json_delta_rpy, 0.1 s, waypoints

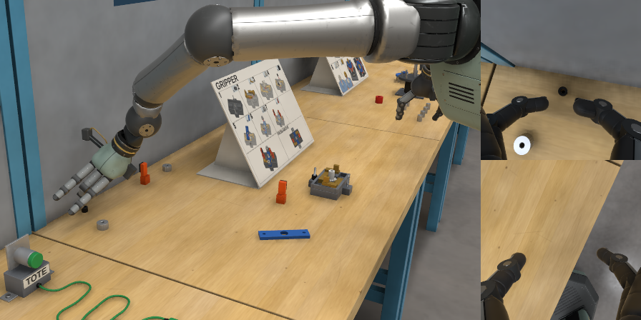R 502 -246 144, 35 -18 -92, -44 -90 1, 89, tips 0 -54 146, 23 103 129, 0 53 147, -23 102 129. L 561 701 50, 36 46 -81, 68 -73 -11, 27, tips 0 23 129, 23 -103 129, 0 -21 130, -23 -102 129. Base. Camera -632 969 619, 81 -45 -37, -47 -88 4

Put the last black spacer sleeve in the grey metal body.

{"right": {"position": {"x": 0.2, "y": -1.0, "z": 0.1}, "rotation": {"roll": -0.1, "pitch": 0.2, "yaw": 0.7}, "grip": 0.70, "thumb": {"thumb_x": 0.0, "thumb_y": 0.3, "thumb_z": -0.1}, "index": {"index_x": 0.0, "index_y": -0.7, "index_z": -0.1}, "middle": {"middle_x": 0.0, "middle_y": -0.6, "middle_z": -0.1}, "ring": {"ring_x": 0.0, "ring_y": 0.2, "ring_z": 0.1}}, "left": {"position": {"x": 0.9, "y": 0.0, "z": -0.2}, "thumb": {"thumb_x": 0.0, "thumb_y": -0.1, "thumb_z": 0.0}, "index": {"index_x": 0.0, "index_y": 0.8, "index_z": 0.3}, "middle": {"middle_x": 0.0, "middle_y": -0.8, "middle_z": -0.1}, "ring": {"ring_x": 0.0, "ring_y": 0.1, "ring_z": 0.1}}, "base": {"forward": 0.0, "left": 0.1, "turn_left": 0.0}}
